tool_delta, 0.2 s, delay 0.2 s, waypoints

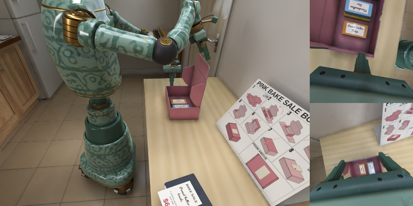R 250 266 816, 46 89 2, 5 0 -100, 100. L 116 513 953, 1 92 -38, -100 1 -2, 0. Base. Camera 603, 1 57 82, 100 -1 0

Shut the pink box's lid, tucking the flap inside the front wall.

R525490543499494503500 L496501507499498500500 B500500500
